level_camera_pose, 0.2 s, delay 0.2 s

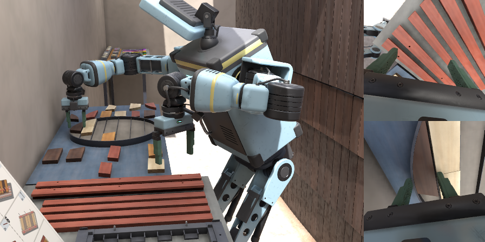R -477 544 1922, 0 100 1, 100 0 8, 54. L -29 451 1247, 0 100 0, -75 0 -66, 110. Base. Camera 583, 0 27 96, 100 2 0
R381636730500600501600500508054 L493613562500600500425500434110 B500500500

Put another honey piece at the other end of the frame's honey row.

R381632728499600501599501512059
